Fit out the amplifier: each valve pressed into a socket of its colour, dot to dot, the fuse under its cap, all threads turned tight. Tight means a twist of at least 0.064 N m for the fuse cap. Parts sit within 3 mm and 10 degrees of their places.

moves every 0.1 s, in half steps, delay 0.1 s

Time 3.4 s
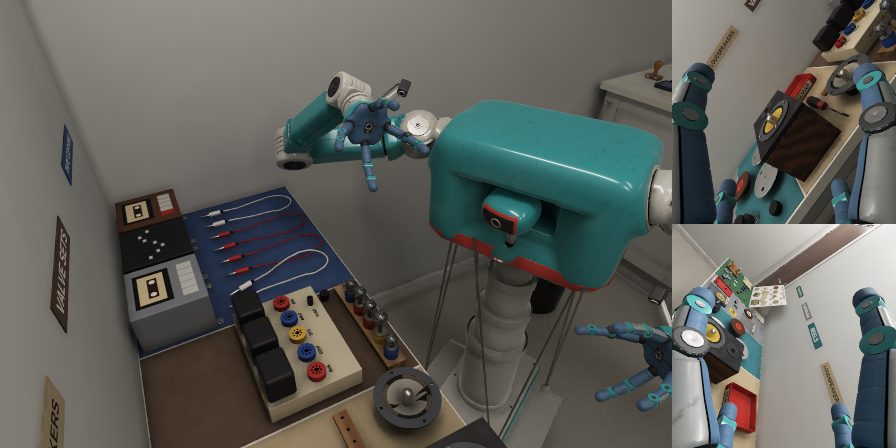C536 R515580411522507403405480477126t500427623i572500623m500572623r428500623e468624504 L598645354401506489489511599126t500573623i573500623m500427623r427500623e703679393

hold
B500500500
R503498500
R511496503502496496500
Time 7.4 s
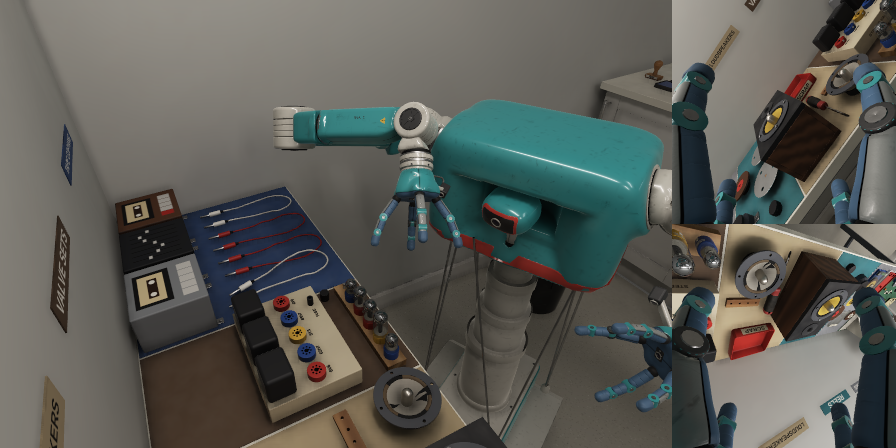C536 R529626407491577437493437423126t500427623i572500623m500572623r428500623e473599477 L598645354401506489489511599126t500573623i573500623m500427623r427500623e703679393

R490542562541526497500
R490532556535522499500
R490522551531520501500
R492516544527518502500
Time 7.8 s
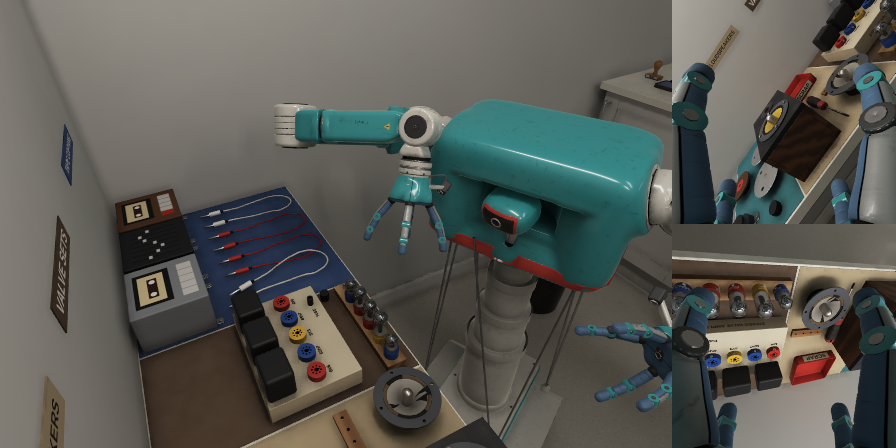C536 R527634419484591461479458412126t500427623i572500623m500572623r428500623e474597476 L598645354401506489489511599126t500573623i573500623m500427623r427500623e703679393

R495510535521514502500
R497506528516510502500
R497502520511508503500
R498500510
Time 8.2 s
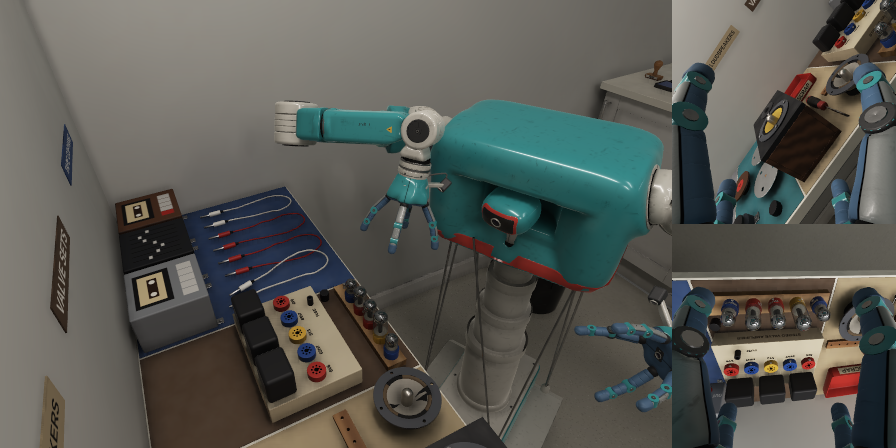C536 R525636426479595477470471409126t500427623i572500623m500572623r428500623e475595475 L598645354401506489489511599126t500573623i573500623m500427623r427500623e703679393

hold
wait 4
R501496501
hold
hold
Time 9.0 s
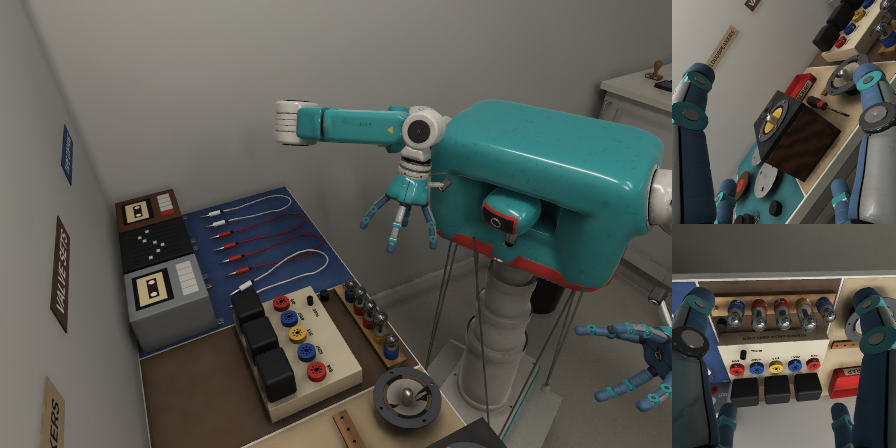C536 R525636427478595478469472409126t500427623i572500623m500572623r428500623e475595475 L598645354401506489489511599126t500573623i573500623m500427623r427500623e703679393

R491514503500500497500t500502500i499500500m500499500r501500500
R481534507502502493500t500510500i490500500m500490500r510500500
R469554511502502490500t500512500i488500500m500488500r512500500
R460568513503502489500t500511499i489500499m500489499r511500499
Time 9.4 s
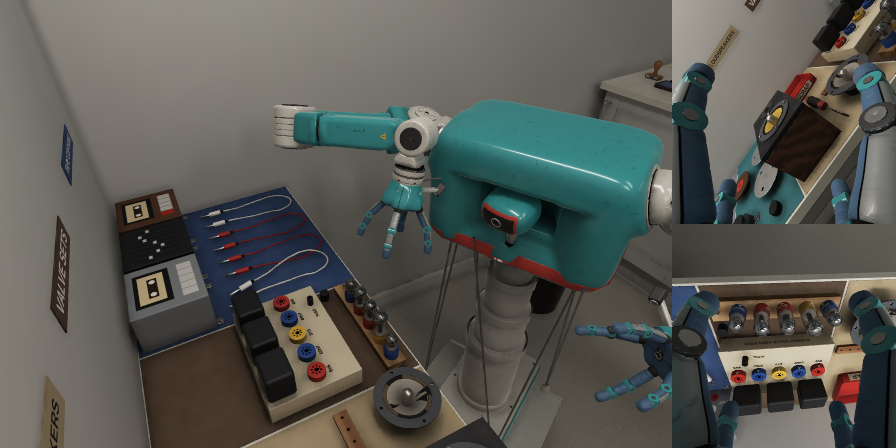C536 R521644428483596479467474409114t500436624i564500624m500564624r436500624e472601481 L598645354401506489489511599126t500573623i573500623m500427623r427500623e703679393

R450572517503502489500t500507499i490500499m500490499r510500499
R443570519503502489500t500506500i489500500m500489500r511500500
R439560520504504493500t500505500i488500500m500488500r512500500
R439548520503504497500t500505500i488500500m500488500r512500500
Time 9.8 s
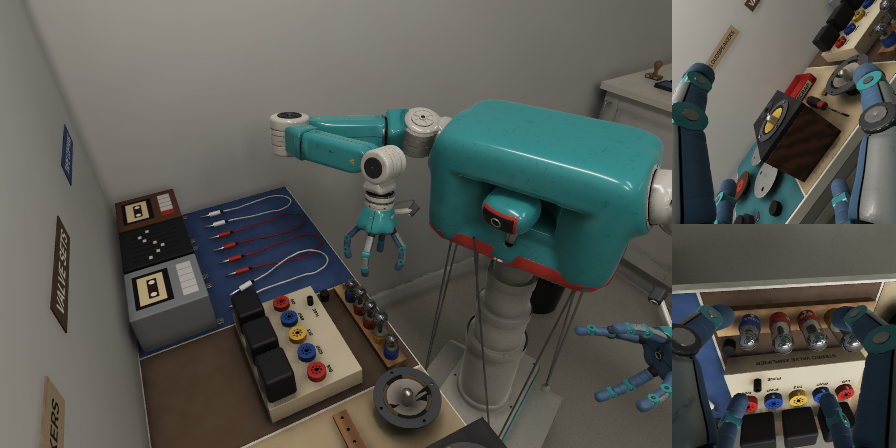C536 R509659432489598482464480409093t500445623i551500623m500551623r449500623e468611497 L598645354401506489489511599126t500573623i573500623m500427623r427500623e703679393

R452532516503502500500t500506500i488500500m500488500r512500500
R464518512t500508500i488500500m500488500r512500500
R481506507t500509500i489500500m500489500r511500500
Rt500509500i495500500m500495500r505500500
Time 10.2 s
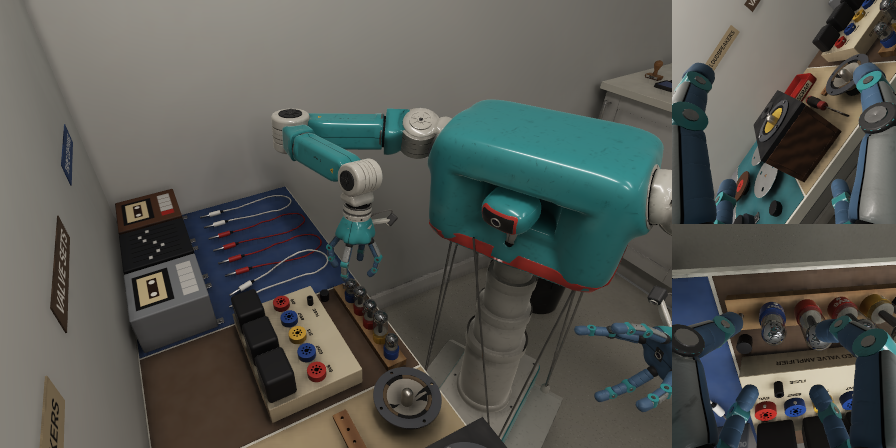C536 R500665435489598484463481409070t500454623i538500623m500538623r462500623e468612505 L598645354401506489489511599126t500573623i573500623m500427623r427500623e703679393

Rt500511500i496500500m500496500r504500500
Rt500503500i495500499m500495499r505500499
Rt500501500i499500500m500499500r501500500
R500506500509500495500t500505500i495500500m500495500r505500500
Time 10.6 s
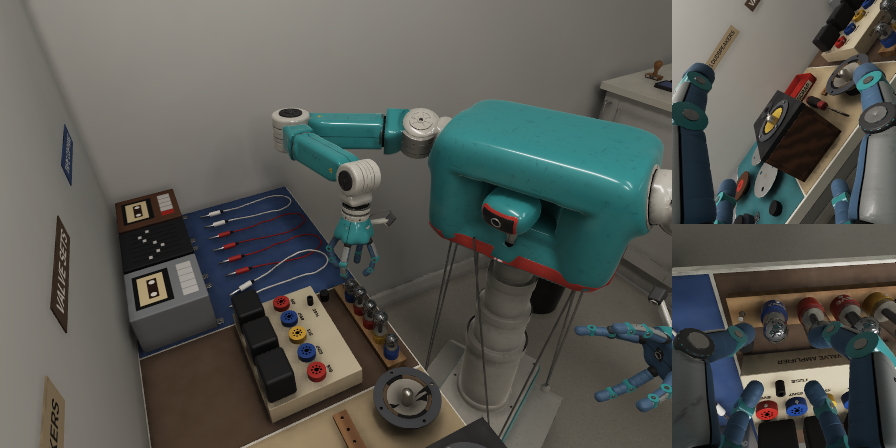C536 R500665435489598484463481409059t500461623i533500623m500533623r467500623e468612505 L598645354401506489489511599126t500573623i573500623m500427623r427500623e703679393

R499516501517500489500t500505500r504500500
R497526500520500486500t500505500i495500500m500495500r505500500
R497534500520500486500t500505500i495500500m500495500r505500500
R500538500514500492500t500505500i495500500m500495500r505500500
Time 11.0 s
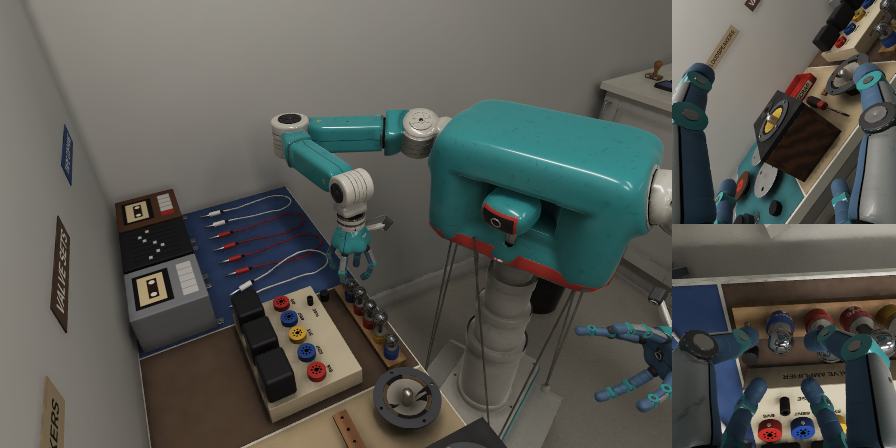C536 R500669435497600496462495408050t500466623i529500623m500529623r471500623e468615502 L598645354401506489489511599126t500573623i573500623m500427623r427500623e703679393

R500536500t500505500i495500500m500495500r505500500e500516492
R500528500t500505500i495500500m500495500r505500500e499508501
R501518501t500505500i495500500m500495500r505500500
R501510501t500505500i495500500m500495500r505500500
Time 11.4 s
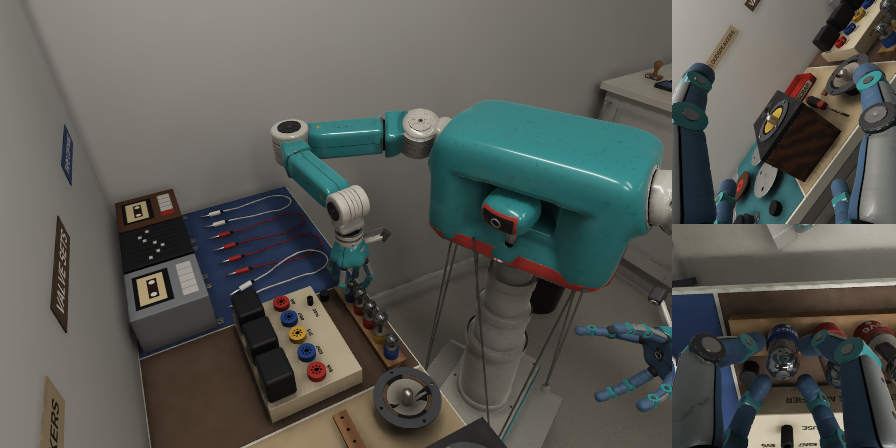C536 R500677435500600500462500408038t500472623i524500623m500524623r476500623e468618500 L598645354401506489489511599126t500573623i573500623m500427623r427500623e703679393

Rt500505500i495500500m500495500r505500500
Rt500505500i495500500m500495500r505500500
Rt500505500i495500500m500495500r505500500
Rt500505500i499500500m500495500r501500500
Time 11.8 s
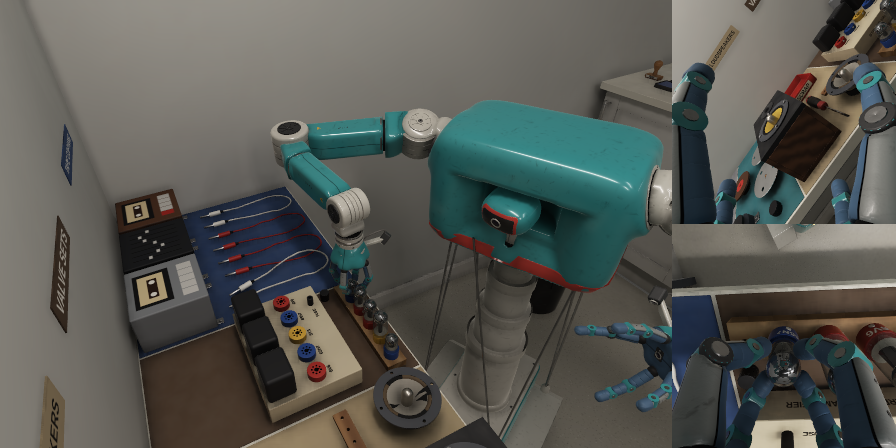C536 R500678435500600500462500408027t500478623i519500624m500519623r481500624e468619500 L598645354401506489489511599126t500573623i573500623m500427623r427500623e703679393

R500486500t500505500m500500499
R500468500t500507496i487500494m500488494r512500494
R494450497500498500500t500518489i471500482m500472482r529500482
R485438490500496500500t500527481i461500468m500461468r539500468
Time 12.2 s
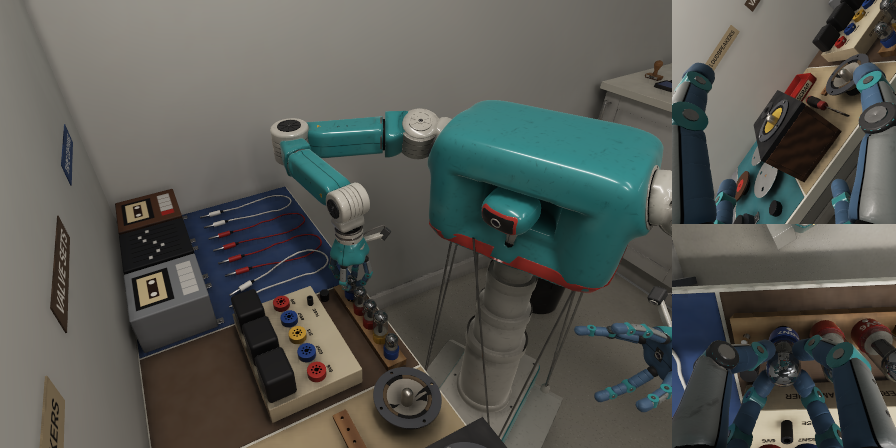C536 R500674435500600500462500408022t500482623i518500623m500517623r482500623e468618500 L598645354401506489489511599126t500573623i573500623m500427623r427500623e703679393

R468434478500490500500t500528480i460500465m500460465r540500465
R451436466500484500500i460500466m500461466r540500466
R440444458500480500500t500527481
R436452456500478500500
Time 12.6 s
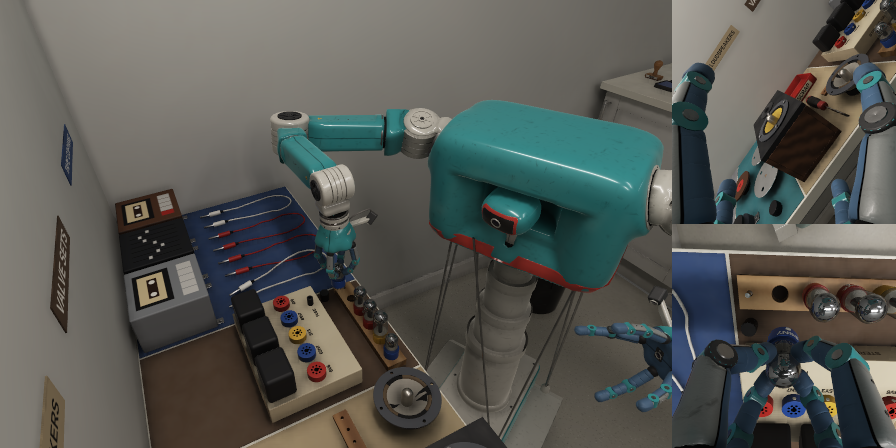C536 R491660429500600500470500404019t500483622i517500623m500516622r483500622e468611498 L598645354401506489489511599126t500573623i573500623m500427623r427500623e703679393

R432464452500478500500
R428478447499478501500
R428496450499478501500
R433512456500480500500
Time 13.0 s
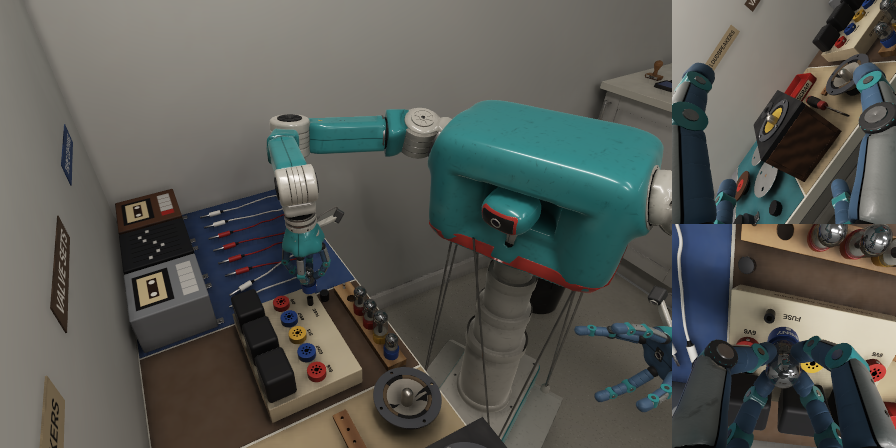C536 R476654418500600500487500401019t500483622i517500623m500516622r483500622e468610491 L598645354401506489489511599126t500573623i573500623m500427623r427500623e703679393

R451522466500486500500
R474526481499492501500
R490520493
R497508500
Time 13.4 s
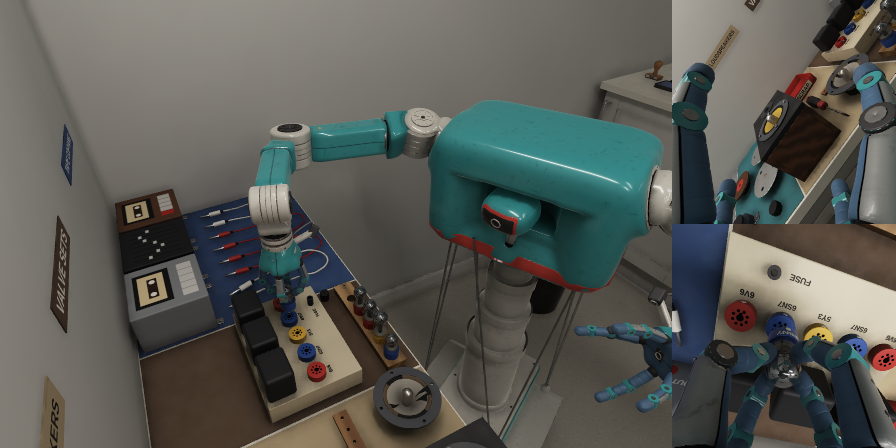C536 R466659412500600500496500400019t500483622i517500623m500516622r483500622e470613484 L598645354401506489489511599126t500573623i573500623m500427623r427500623e703679393

hold
hold
R501498501
R499504501499498499500
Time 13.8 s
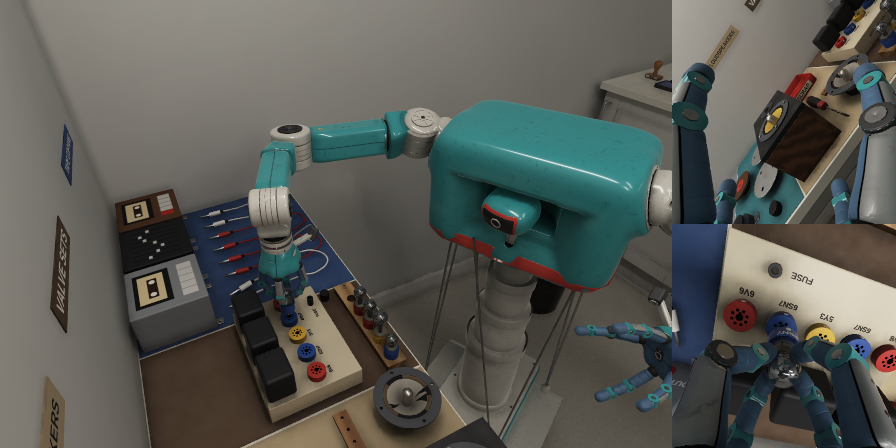C536 R466660412500600500496500400019t500483622i517500623m500516622r483500622e470614484 L598645354401506489489511599126t500573623i573500623m500427623r427500623e703679393

R497510503500496497500
R497512503500496497500
R499510501
R501508501
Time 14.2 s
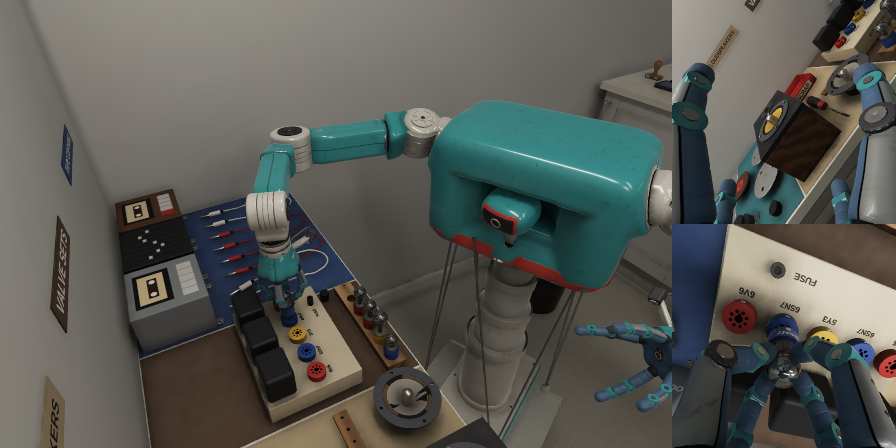C536 R465662412502600500499500400019t500483622i517500623m500516622r483500622e469615484 L598645354401506489489511599126t500573623i573500623m500427623r427500623e703679393

R501508501i461501466r539501467
R501510501
R500510500e500498500
hold
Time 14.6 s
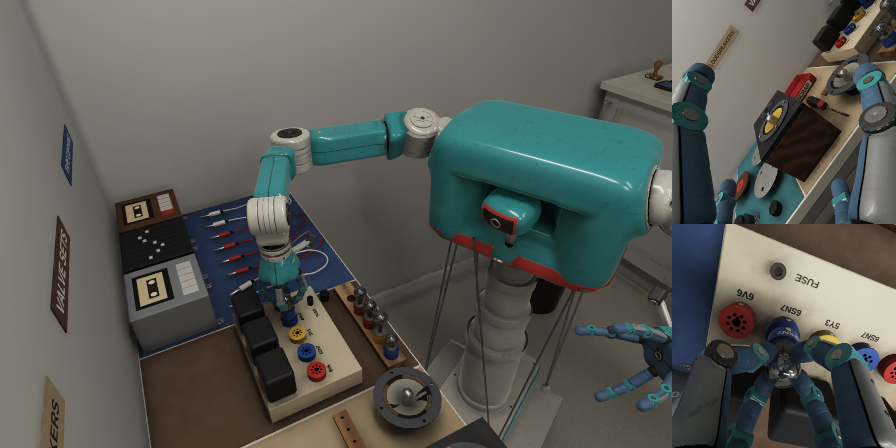C536 R466665412502600500499500400019t500483622i517500623m500516622r483500622e469616485 L598645354401506489489511599126t500573623i573500623m500427623r427500623e703679393

R501498501i461501466r539501466
Ri461501466r539501466
Ri461501466r539501467
Ri461501466r539501467
R500502500i461501466r539501467
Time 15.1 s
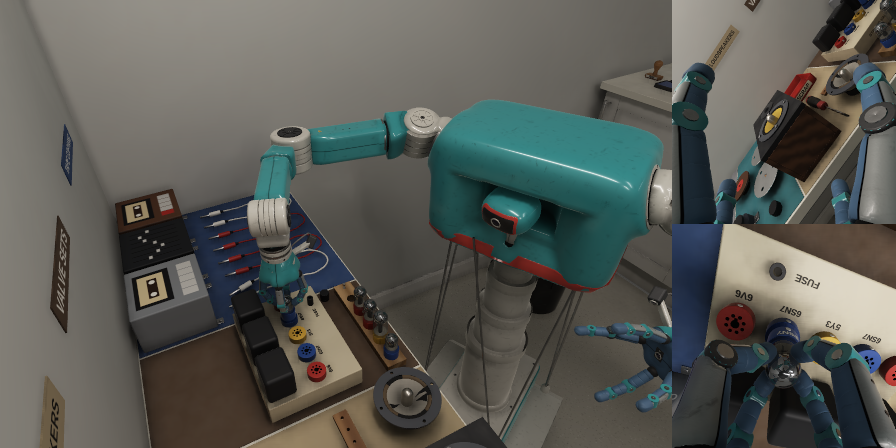C536 R466666412502600500499500400019t500483622i517500623m500516622r483500622e469616485 L598645354401506489489511599126t500573623i573500623m500427623r427500623e703679393

R500510500i461501466m500461465r539501467
R501516501i461501466r539502467
R501522501i461502466r539502467
R500528500501500499500i461502466m500461466r539502467
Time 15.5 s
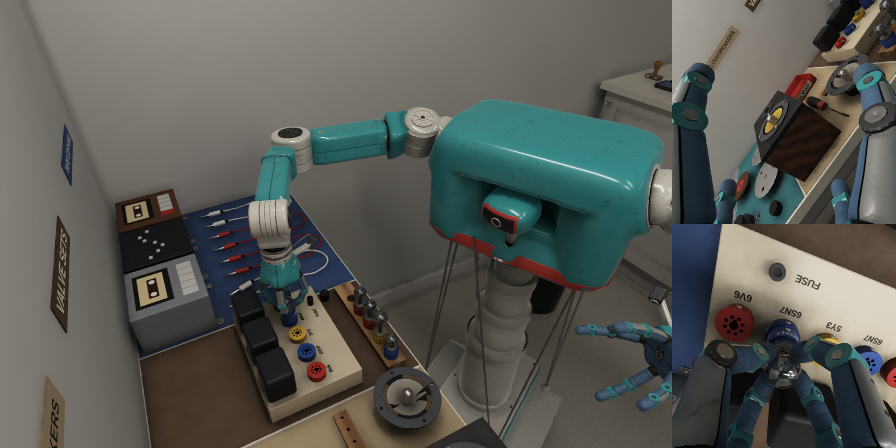C536 R466667412501600499499499400019t500483622i516500622m500516622r483500622e469616485 L598644355401506489489511599126t500573623i573500623m500427623r427500623e703679393

R500532500
hold
hold
R500516500
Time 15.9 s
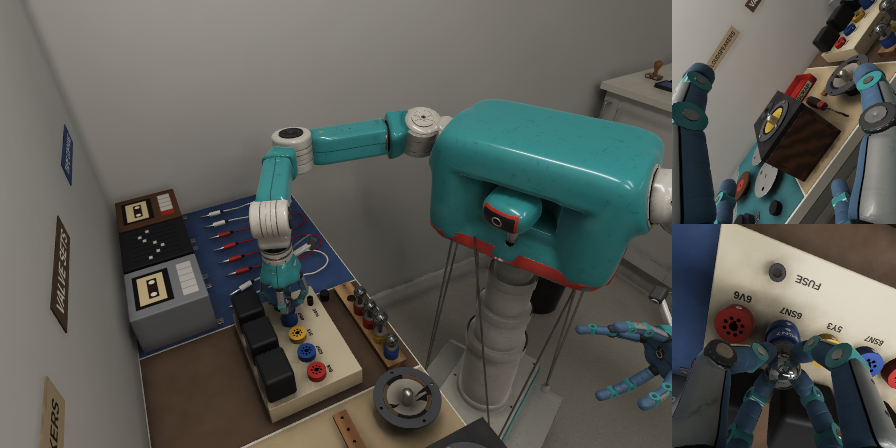C536 R466667412501600499499499400019t500483622i516500622m500516622r484500622e469617485 L598644355401506489489511599126t500573623i573500623m500427623r427500623e703679393

R500504500
R500496500
R500490500
R500488500
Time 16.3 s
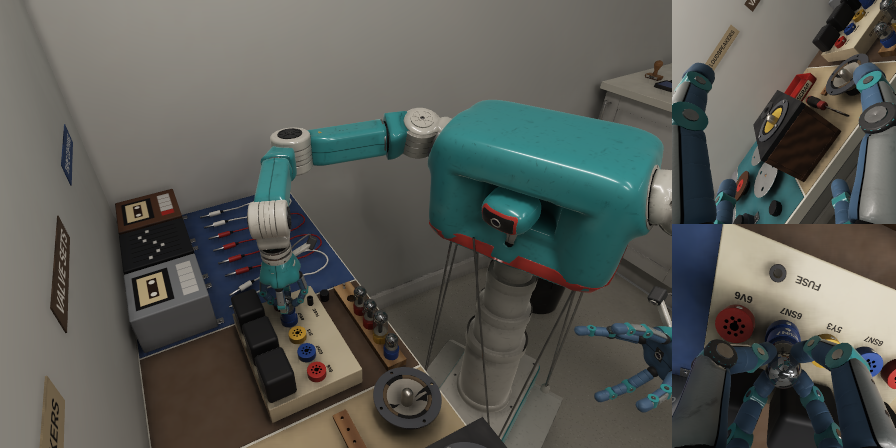C536 R466667412502600500499500400019t500483622i517500622m500516622r484500622e469616485 L598645354401506489489511599126t500573623i573500623m500427623r427500623e703679393

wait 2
R500494500t500515492i476500487m500477487r523500487
R500498500t500501500i499500500m500499500r501500500
Rt500499500i501500500m500501500r499500500
Rt500498499i502500499m500502499r498500499
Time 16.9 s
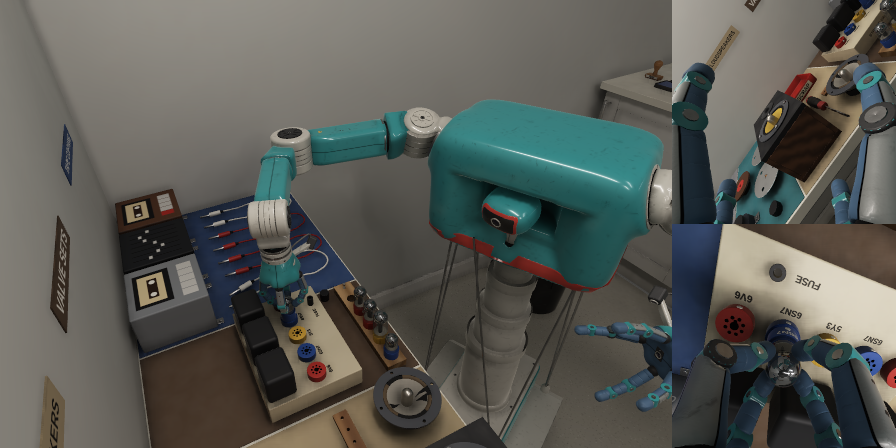C536 R466666412502600500499500400022t500481622i518500624m500517623r482500623e469616485 L598644354401506489489511599126t500573623i573500623m500427623r427500623e703679393

Rt500497499i502500499m500503499r497500499
Ri502500499
hold
R501482501t500490501i511500500m500512501r489500501
